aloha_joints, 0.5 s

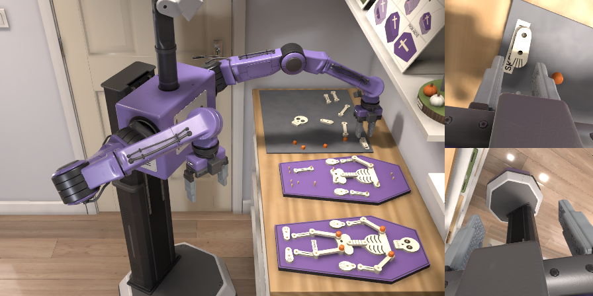R joints 154 72 58 128 76 128 -149, 344 -267 286, 0 0 -100, -38 -93 0, 94. L joints 112 28 -12 46 22 -74 -64, 583 550 49, 0 0 -100, -80 -60 0, 38. Torso joints 739. Base. Camera 866 -1117 1146, -39 71 -59, 88 48 -1
[1.953, 0.490, -0.215, 0.803, 0.392, -1.297, -1.113, 0.40, 2.687, 1.265, 1.006, 2.242, 1.325, 2.237, -2.608, 1.00, 0.739, 0.000, 0.000, 0.000]

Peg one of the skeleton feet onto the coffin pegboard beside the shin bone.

[1.930, 0.498, -0.206, 0.789, 0.393, -1.283, -1.128, 0.40, 2.686, 1.264, 1.006, 2.241, 1.325, 2.236, -2.607, 1.00, 0.739, 0.000, 0.000, 0.000]
